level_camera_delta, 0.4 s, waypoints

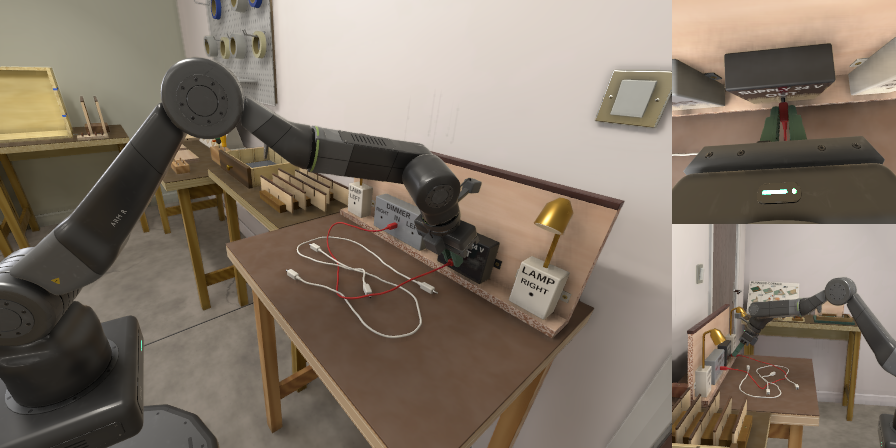R 262 359 576, 44 84 32, 59 0 -81, 12. Base. Camera 425, 1 44 90, 100 -3 0

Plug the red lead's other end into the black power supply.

R509500506501500498488 B500500500
